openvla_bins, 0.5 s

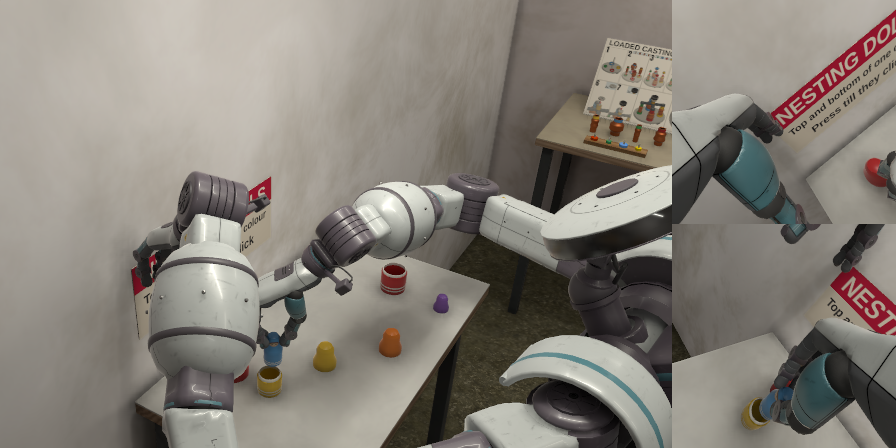R -118 211 1354, -9 85 52, -100 -7 -5, 18, tips 22 37 153, 30 73 155, 6 76 155. L -262 113 1223, -5 86 51, 77 36 -53, 119, tips 22 14 152, 30 -130 154, 6 -130 154. Camera 1018, 5 -86 -51

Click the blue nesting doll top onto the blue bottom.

124 131 130 128 128 128 6 128 127 129 128 128 128 128 127 128 128 128 128 128 128 128 255 128 128 128 128 128 128 128 128 128
